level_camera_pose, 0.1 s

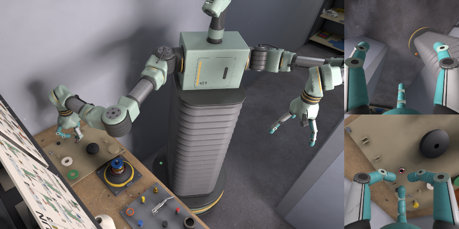R -406 883 750, 0 100 0, -16 0 -99, 28, tips 0 -22 133, 19 11 132, -19 11 132. L 492 668 637, 0 100 0, -99 0 -13, 142, tips 0 82 147, 71 -41 147, -71 -41 147. Base. Camera 929, 4 69 72, 100 -5 0
R399721438500600500484500401028t500500500i500500500m500500500 L623667409500600500401500487142t500500500i500500500m500500500 B500500500

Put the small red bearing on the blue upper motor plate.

R399722438500600500484500401028t500499500
